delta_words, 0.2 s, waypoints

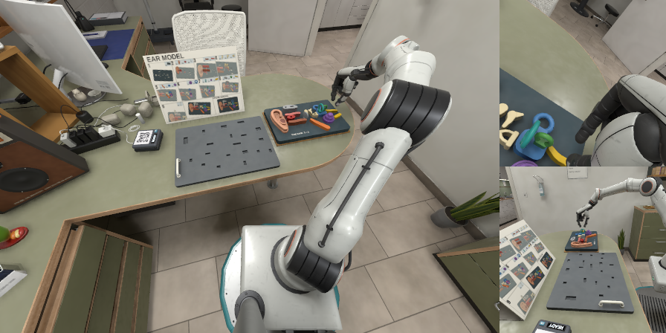R 427 500 737, -2 100 3, -20 -3 98, 7, tips 21 46 177, 22 87 179, 9 62 105, -14 58 91, -31 56 84. Camera 602, 0 83 56, 100 0 0

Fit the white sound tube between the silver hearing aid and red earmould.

R up 2 tipaway 0 open 1t500500500i500500500m500500501r500500502l501499501
